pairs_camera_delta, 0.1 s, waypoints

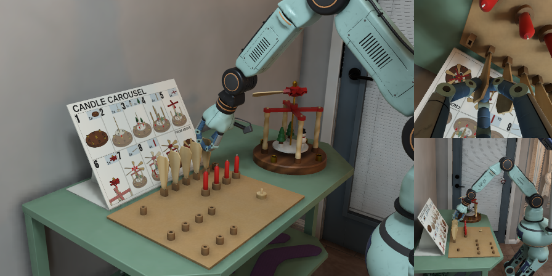R -4 21 1402, -37 71 60, -63 29 -73, 2, tips 0 -11 146, 8 5 145, -5 5 146. Base. Camera 1436, 2 -94 -35

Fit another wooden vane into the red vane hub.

position x=-1 y=-1 z=+0 rotation rx=+0.4 ry=+0.1 rz=-0.3 grip=-2 thumb thumb_x=+0 thumb_y=+11 thumb_z=-5 index index_x=-9 index_y=-6 index_z=-6 middle middle_x=+11 middle_y=-9 middle_z=-8 | base forward=+0 left=+0 turn_left=+0.0
